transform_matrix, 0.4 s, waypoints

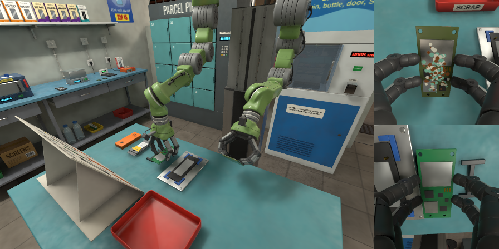R 591 -90 907, 1 -1 -100, -2 -100 1, 45, tips 18 -30 146, 18 31 146, -18 30 146, -18 -31 146. L 538 187 955, 71 -2 -70, -2 -100 0, 43, tips 18 29 131, 18 -29 131, -18 -29 131, -18 29 131. Base. Camera 991 345 1357, -69 -54 -48, -59 81 -5
right matrix: 1.000 -0.023 0.006 0.591 -0.023 -1.000 -0.006 -0.090 0.006 0.006 -1.000 0.907; gripper: 0.045; thumb: 0.018 -0.030 0.146; index: 0.018 0.031 0.146; middle: -0.018 0.030 0.146; ring: -0.018 -0.031 0.146
left matrix: 0.704 -0.022 0.710 0.538 -0.014 -1.000 -0.017 0.187 0.710 0.002 -0.704 0.955; gripper: 0.043; thumb: 0.018 0.029 0.131; index: 0.018 -0.029 0.131; middle: -0.018 -0.029 0.131; ring: -0.018 0.029 0.131
base: 0.000 0.000 0.000

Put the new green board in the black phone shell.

right matrix: 1.000 0.010 0.002 0.591 0.010 -1.000 -0.001 -0.014 0.002 0.002 -1.000 0.906; gripper: 0.030; thumb: 0.018 -0.019 0.144; index: 0.018 0.015 0.143; middle: -0.018 0.014 0.143; ring: -0.018 -0.015 0.142
left matrix: 0.704 -0.022 0.710 0.539 -0.014 -1.000 -0.018 0.187 0.710 0.002 -0.704 0.955; gripper: 0.028; thumb: 0.018 0.024 0.129; index: 0.018 -0.022 0.128; middle: -0.018 -0.021 0.129; ring: -0.018 0.022 0.128
